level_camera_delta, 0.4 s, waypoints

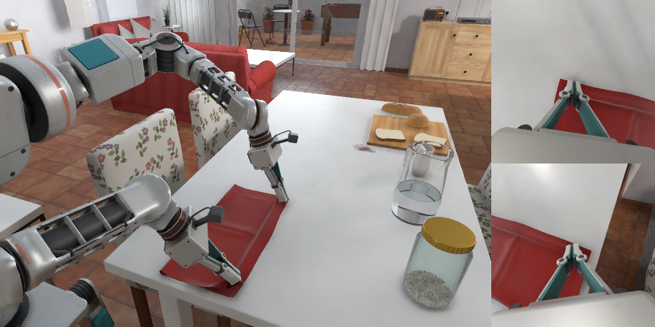R -33 563 500, 57 82 7, 13 0 -99, 2. L 106 562 798, 35 93 -13, -35 0 -94, 1. Camera 1341, 0 49 87, 100 1 0

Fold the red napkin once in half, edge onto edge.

R501503500500500500498 L501503499500500500499
